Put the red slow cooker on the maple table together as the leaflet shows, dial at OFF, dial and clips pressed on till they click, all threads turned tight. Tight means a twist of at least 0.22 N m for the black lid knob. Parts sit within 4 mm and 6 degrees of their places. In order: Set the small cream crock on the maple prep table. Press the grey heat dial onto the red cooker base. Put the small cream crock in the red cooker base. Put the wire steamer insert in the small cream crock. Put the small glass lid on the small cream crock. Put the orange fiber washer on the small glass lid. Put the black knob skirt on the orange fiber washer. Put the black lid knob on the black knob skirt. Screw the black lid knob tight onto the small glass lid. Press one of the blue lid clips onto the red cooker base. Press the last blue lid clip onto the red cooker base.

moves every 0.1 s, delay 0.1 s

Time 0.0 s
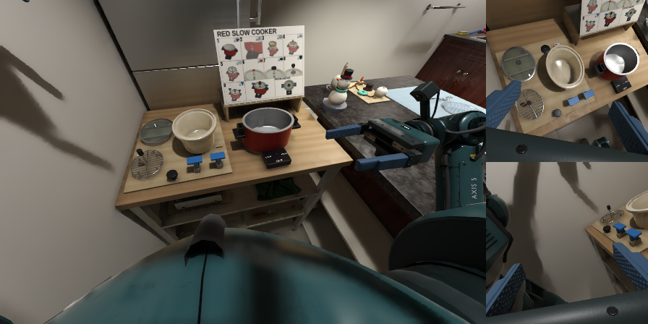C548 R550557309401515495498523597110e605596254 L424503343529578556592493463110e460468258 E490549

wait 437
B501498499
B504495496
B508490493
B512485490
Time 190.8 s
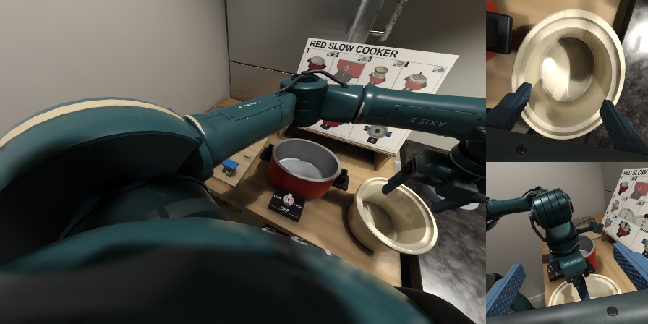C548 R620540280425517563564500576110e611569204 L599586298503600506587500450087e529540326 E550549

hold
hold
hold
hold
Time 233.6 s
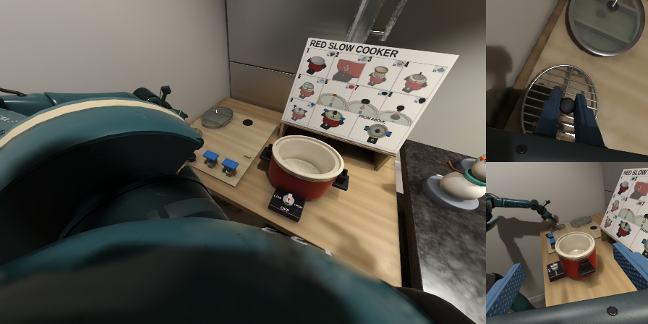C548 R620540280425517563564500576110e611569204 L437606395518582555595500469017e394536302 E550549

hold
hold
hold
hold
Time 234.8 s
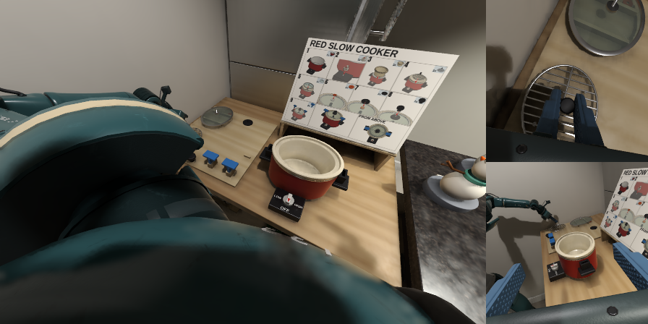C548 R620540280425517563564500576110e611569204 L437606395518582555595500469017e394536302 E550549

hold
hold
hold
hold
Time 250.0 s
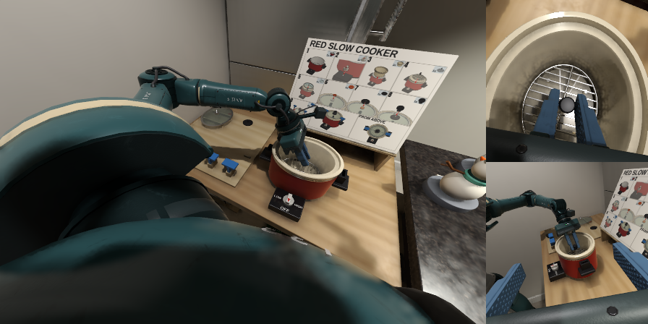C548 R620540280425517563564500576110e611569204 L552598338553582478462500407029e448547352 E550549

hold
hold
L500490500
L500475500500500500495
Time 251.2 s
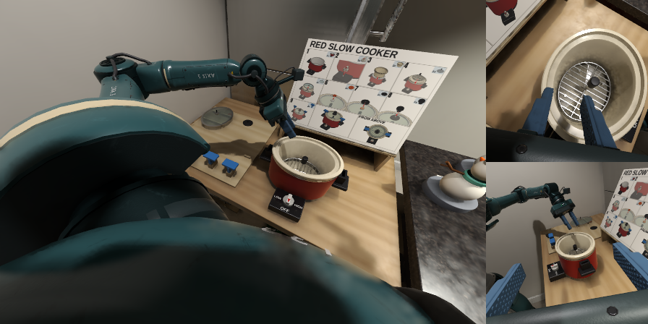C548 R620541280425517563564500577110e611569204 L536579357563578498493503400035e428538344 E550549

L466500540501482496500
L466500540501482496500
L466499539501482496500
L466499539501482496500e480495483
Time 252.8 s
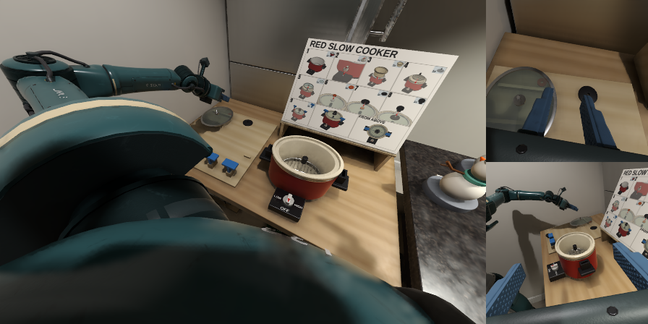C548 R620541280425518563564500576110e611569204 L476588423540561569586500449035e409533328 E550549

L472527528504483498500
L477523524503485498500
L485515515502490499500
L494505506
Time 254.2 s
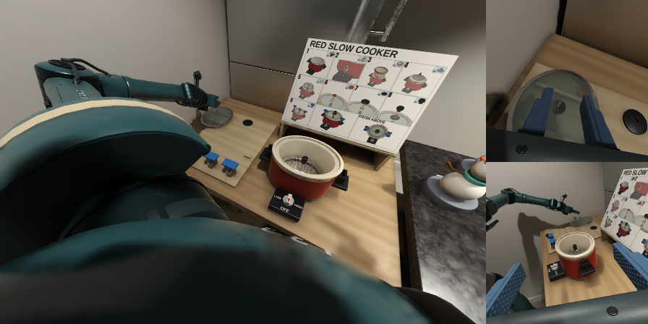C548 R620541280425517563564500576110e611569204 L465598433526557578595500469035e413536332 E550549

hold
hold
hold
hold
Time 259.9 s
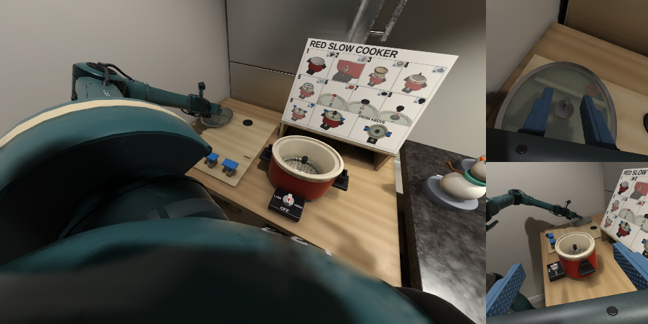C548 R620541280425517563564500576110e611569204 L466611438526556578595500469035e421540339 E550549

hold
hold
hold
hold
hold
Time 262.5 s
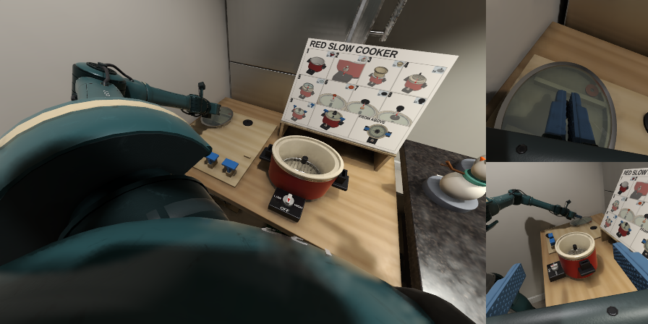C548 R620541280425517563564500576110e611569204 L466611438526556578595500469005e421540339 E550549

hold
hold
hold
hold
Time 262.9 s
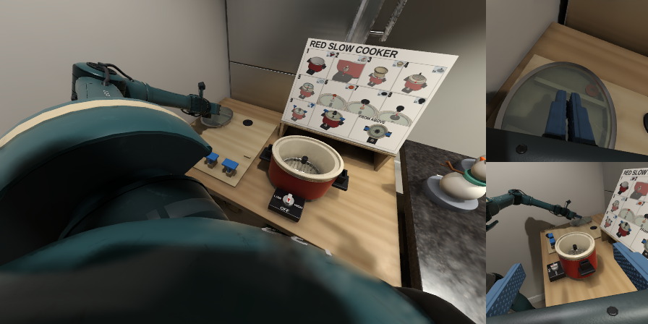C548 R620541280425517563564500576110e611569204 L466611438526556578595500469005e421540339 E550549

hold
hold
hold
hold
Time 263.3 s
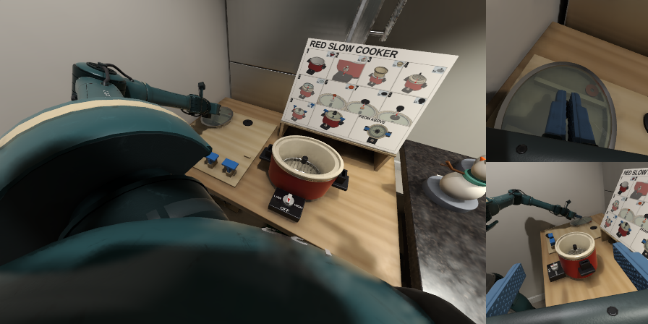C548 R620541280425517563564500576110e611569204 L466611438526556578595500469005e421540339 E550549

hold
hold
hold
hold
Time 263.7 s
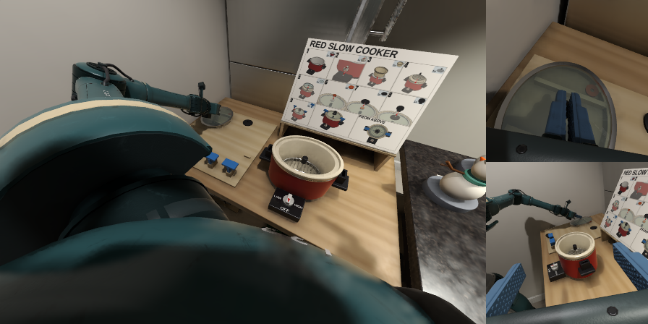C548 R620541280425517563564500576110e611569204 L466611438526556578595500469005e421540339 E550549

hold
hold
hold
L503485497500501500500
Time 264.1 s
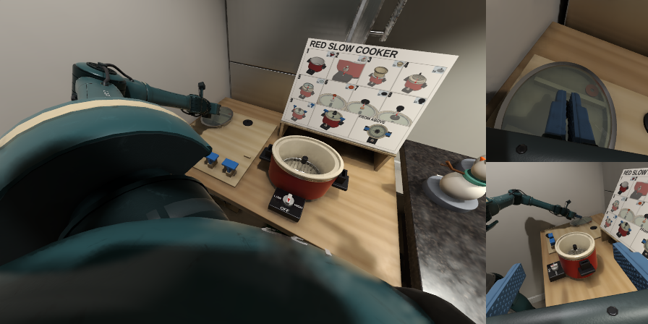C548 R620541280425517563564500576110e611569204 L466611438526556578595500469005e421540339 E550549

L507470492500504500500
L517463481500510500500
L526463470500516500500
L531464465501518500500
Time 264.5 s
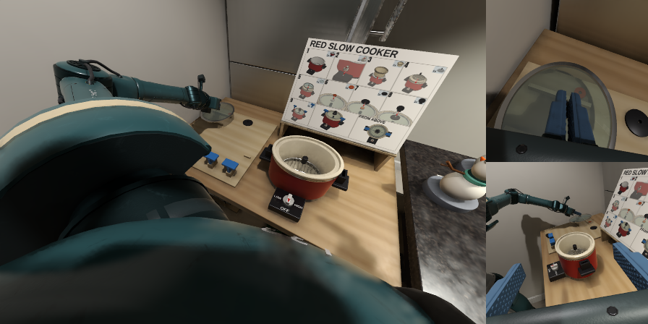C548 R620540280425517563564500577110e611569204 L471599432533557575591500460005e414536333 E550549

L532465464501519500500e485491484
L532465464500519500500e487494485
L532465463500519499500
L532467462501520499500
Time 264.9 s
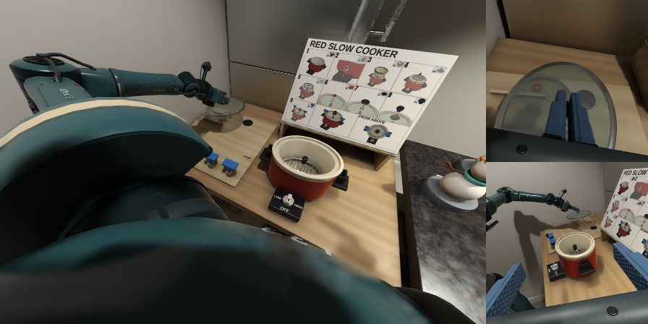C548 R620541280425517563564500577110e611569204 L485584417552557563577500436005e408533326 E550549

L533469461501520500500
L534473460500519500500
L536479458500519499500
L536486456500520499500
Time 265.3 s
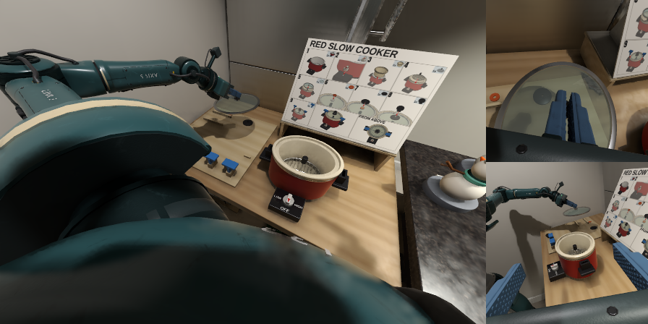C548 R620540280425517563564500577110e611569204 L499572400568557546556500417005e406532324 E550549

L537492454500520500500
L537496453500519500500
L537498453500519499500e510507512
L537499453500519499500
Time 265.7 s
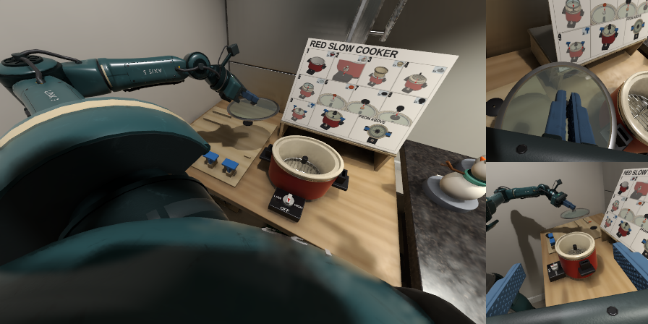C548 R620540280425517563564500577110e611569204 L515569380579557524529500404005e409534328 E550549

L535499454500518500500
L535502453500519500500
L535503452500519500500
L534508454500519500500
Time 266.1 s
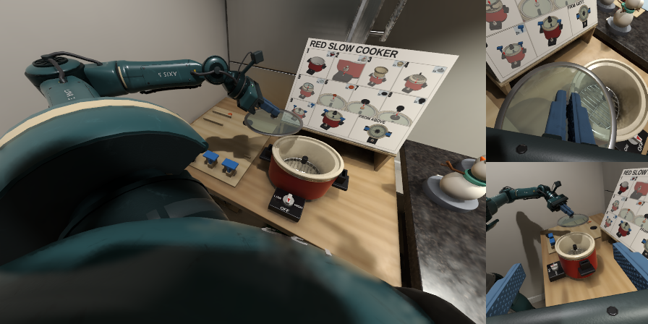C548 R620540280425518563564500576110e611569204 L531569359582557501501500400005e416536335 E550549

L530513457500518500500
L524517465499516499500
L517518474500512499500
L509511487500506500500
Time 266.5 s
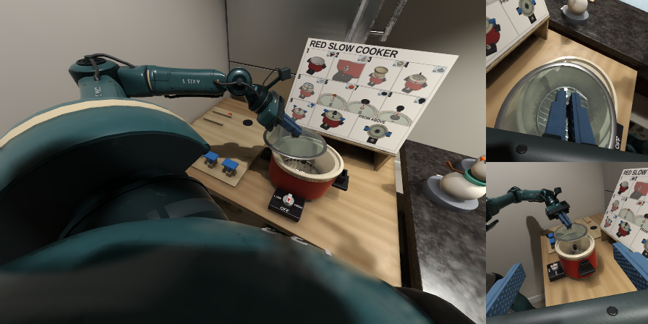C548 R620540280425518563564500576110e611569204 L544576342580556480475500403005e426539343 E550549

hold
hold
hold
hold
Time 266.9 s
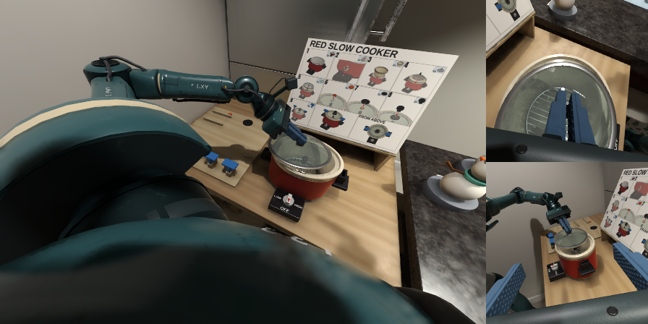C548 R620540280425518563564500576110e611569204 L545577340579557477472500404005e427539343 E550549

hold
hold
hold
hold
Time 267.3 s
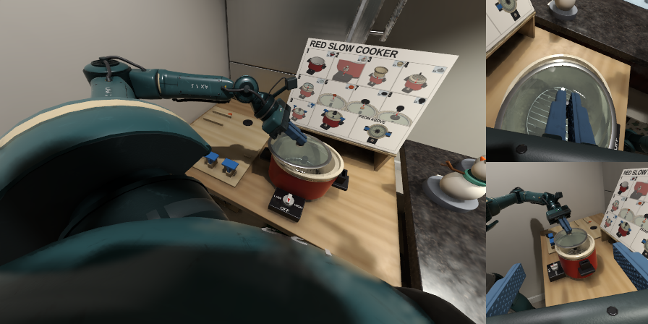C548 R620540280425517563564500576110e611569204 L545577340579557477473500404005e427539343 E550549

hold
hold
hold
hold
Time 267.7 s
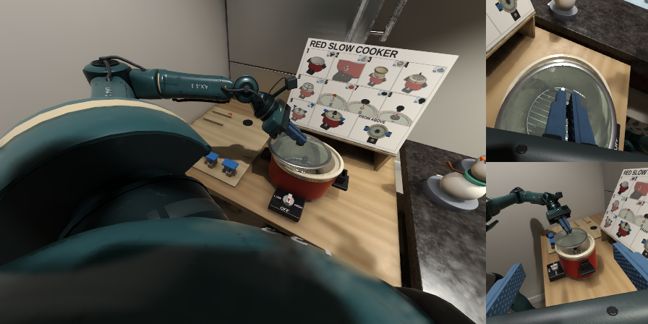C548 R620540280425517563564500576110e611569204 L545577340579557477473500404005e427539343 E550549

hold
hold
hold
hold
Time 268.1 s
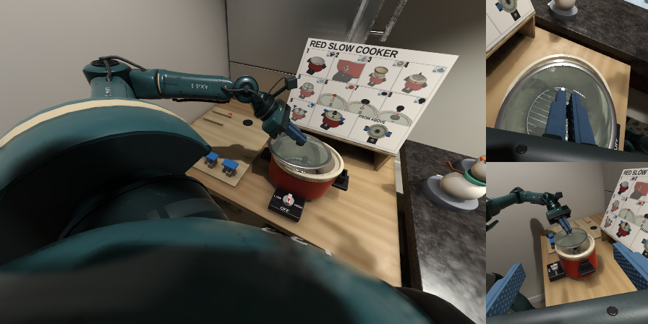C548 R620540280425517563564500576110e611569204 L545577340579557477473500404005e427539343 E550549

hold
hold
hold
hold
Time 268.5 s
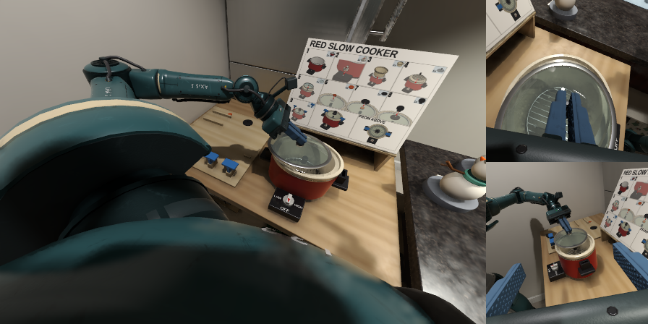C548 R620540280425517563564500576110e611569204 L545577340579557477473500404005e427539343 E550549

L507502498500501500500
L515504496
L518505495500501500500
L516504495500501499500
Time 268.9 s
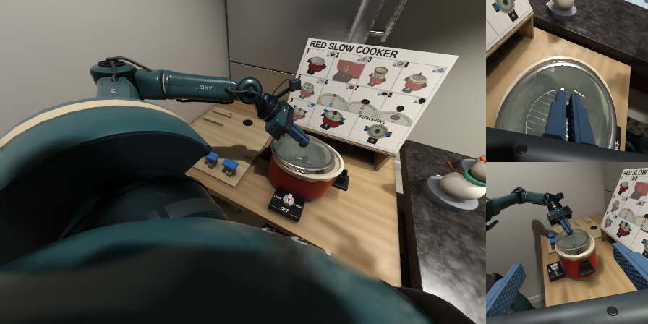C548 R620540280425518563564500576110e611569204 L549579339579557476471500404005e432541346 E550549

L510505496500501499500
L504507498e506498503
Le502496501
L500500500
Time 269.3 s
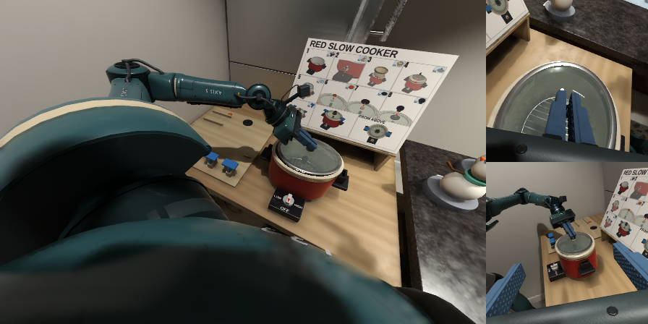C548 R620540280425518563564500576110e611569204 L553581338579556475470500405005e435541348 E550549

hold
hold
hold
hold
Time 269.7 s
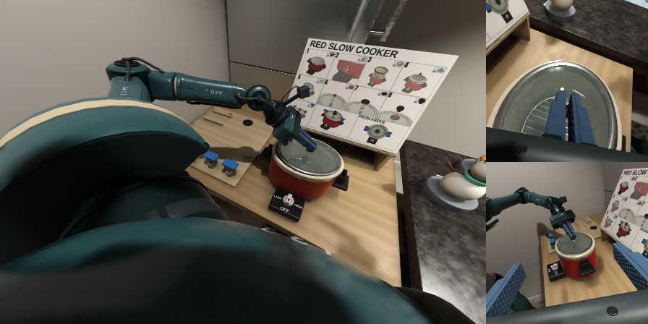C548 R620541280425518563564500576110e611569204 L553582338579556476470500404005e435541348 E550549

hold
hold
hold
hold
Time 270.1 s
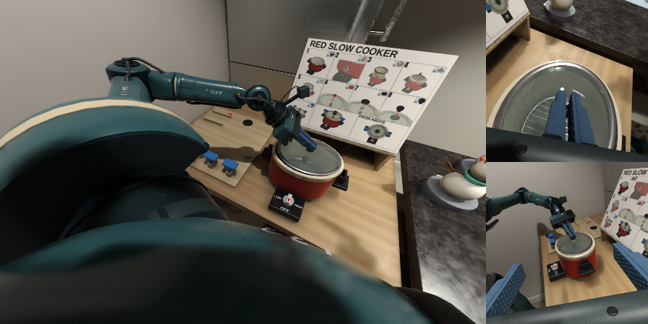C548 R620541280425518563564500576110e611569204 L553582338579556476470500404005e435541348 E550549

hold
hold
hold
hold
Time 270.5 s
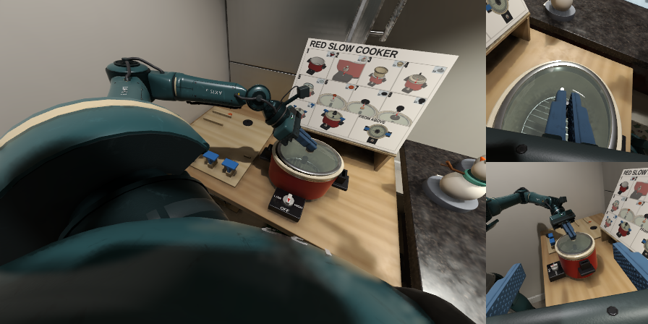C548 R620541280425518563564500576110e611569204 L553582338579556476470500404005e435541348 E550549

hold
hold
hold
hold
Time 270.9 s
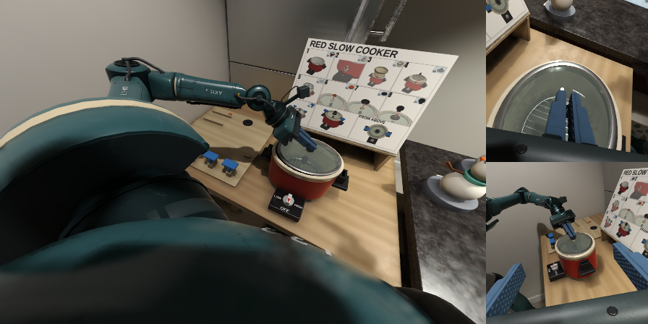C548 R620541280425518563564500576110e611569204 L553582338579556476470500404005e435541348 E550549

hold
hold
hold
hold
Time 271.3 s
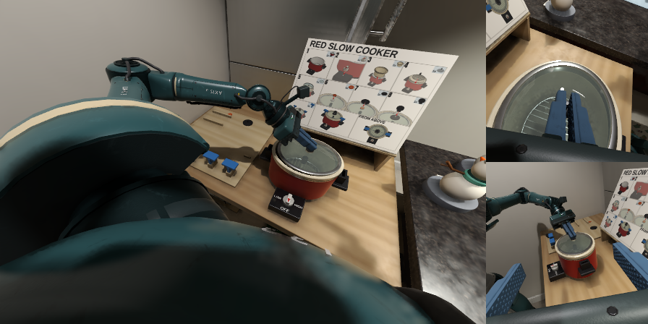C548 R620541280425518563564500576110e611569204 L553582338579556476470500404005e435541348 E550549

hold
hold
hold
hold
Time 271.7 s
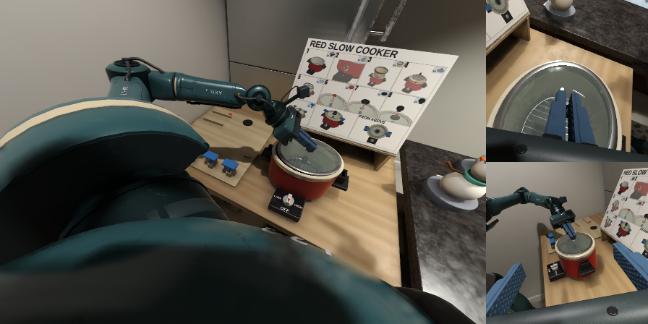C548 R620541280425518563564500576110e611569204 L553582338579556476470500404005e435541348 E550549

hold
hold
hold
hold
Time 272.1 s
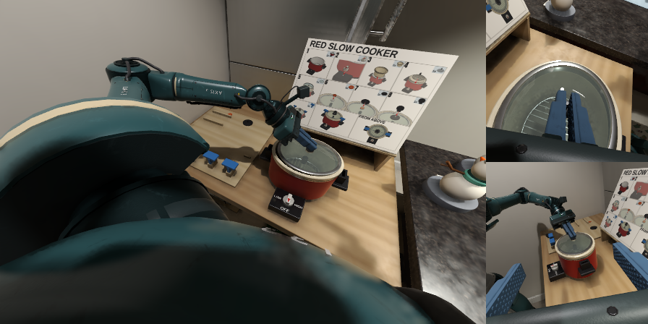C548 R620541280425518563564500576110e611569204 L553582338579556476470500404005e435541348 E550549

hold
hold
hold
hold
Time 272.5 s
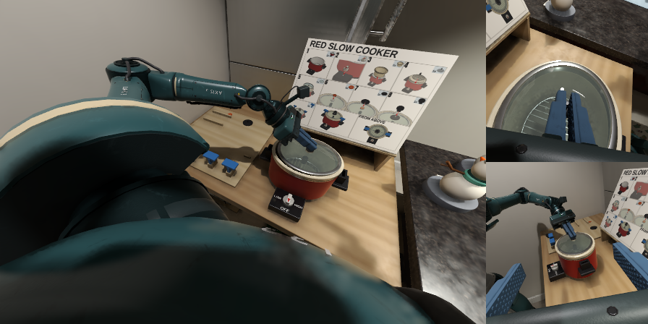C548 R620541280425518563564500576110e611569204 L553582338579556476470500404005e435541348 E550549

hold
hold
hold
hold
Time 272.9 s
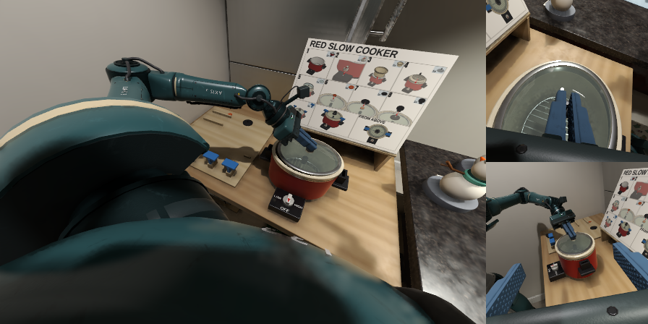C548 R620541280425518563564500576110e611569204 L553582338579556476470500404005e435541348 E550549

hold
hold
hold
hold
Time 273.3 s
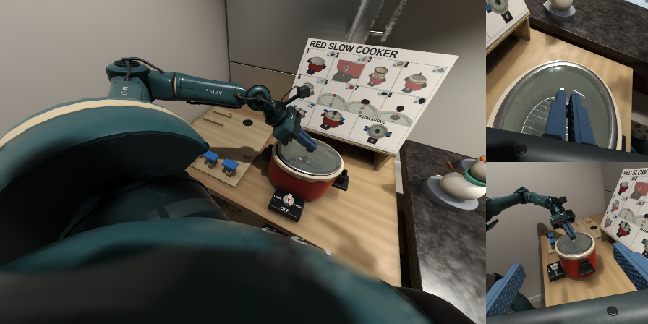C548 R620541280425518563564500576110e611569204 L553582338579556476470500404005e435541348 E550549

hold
hold
hold
hold
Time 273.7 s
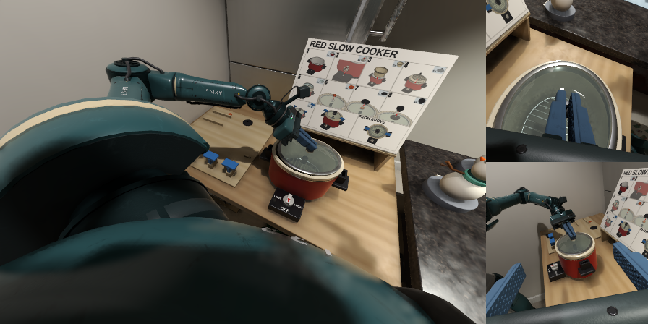C548 R620541280425518563564500576110e611569204 L553582338579556476470500404005e435541348 E550549

hold
hold
hold
hold
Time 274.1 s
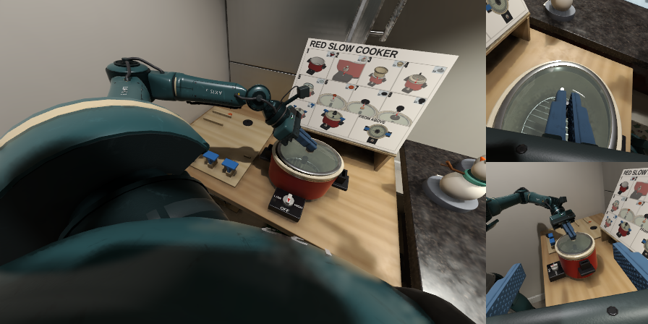C548 R620541280425518563564500576110e611569204 L553582338579556476470500404005e435541348 E550549

L499500500
L499503500
L499507500
L499507500
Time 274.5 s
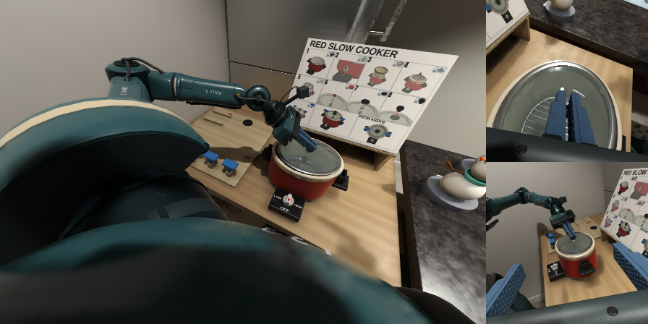C548 R620540280425518563564500577110e611569204 L553582338579556476471500404005e435541348 E550549

hold
hold
hold
hold
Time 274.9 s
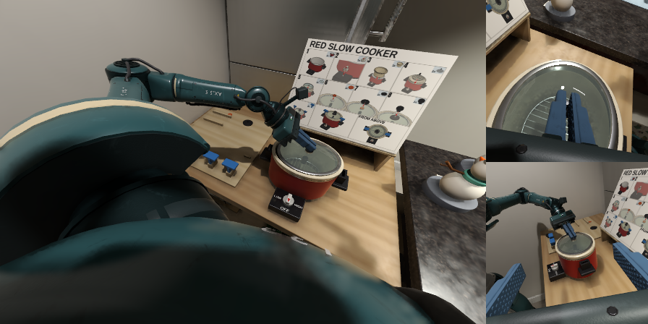C549 R617542281425517563564500577110e608571205 L550584339580556476471501404005e432543348 E550549

hold
hold
hold
hold
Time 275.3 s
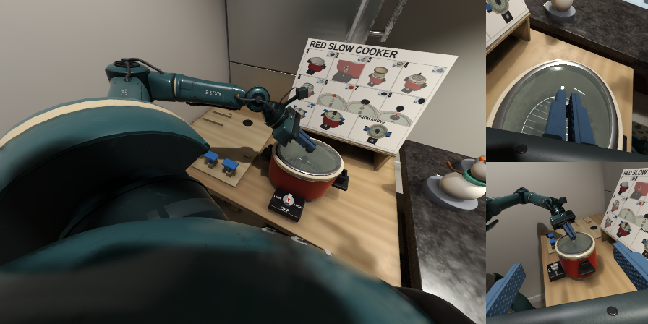C549 R617542281425517563564500577110e608571205 L550584339580556476471501404005e432543348 E550549

hold
hold
hold
hold
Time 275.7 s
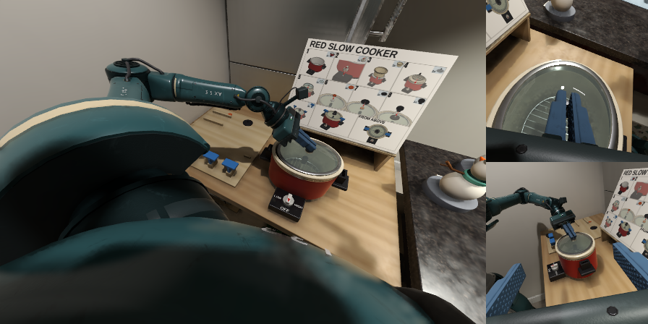C549 R617542281425517563564500577110e608571205 L550584339580556476471501404005e432543348 E550549

hold
hold
hold
hold
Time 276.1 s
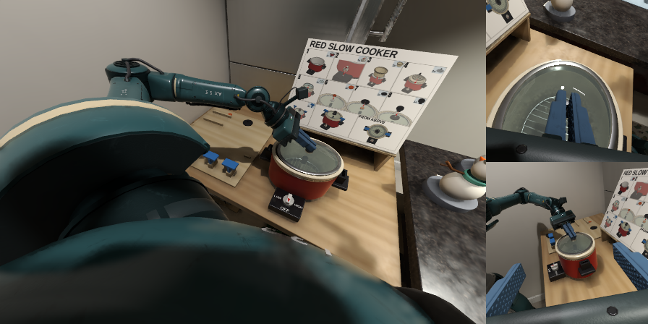C549 R617542281425517563564500577110e608571205 L550584339580556476471501404005e432543348 E550549

hold
hold
hold
hold
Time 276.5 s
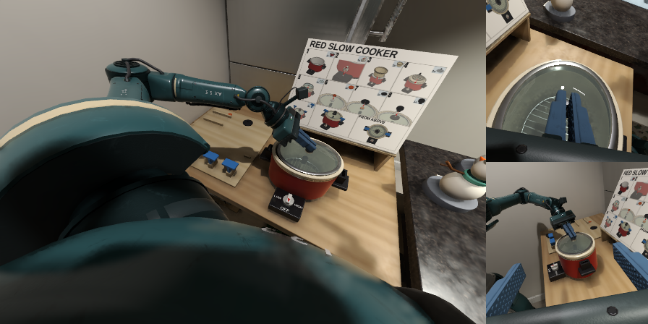C549 R617542281425517563564500577110e608571205 L550584339580556476471501404005e432543348 E550549

hold
hold
hold
hold
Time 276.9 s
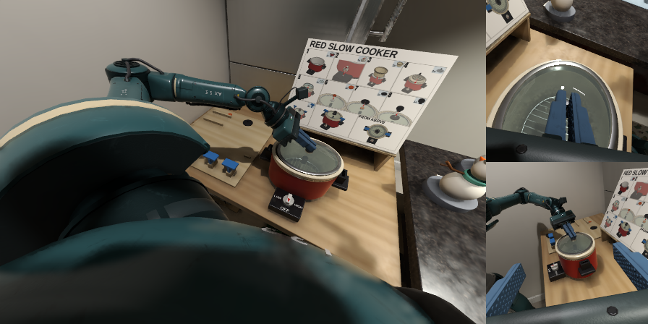C549 R617542281425517563564500577110e608571205 L550584339580556476471501404005e432543348 E550549

hold
hold
hold
hold
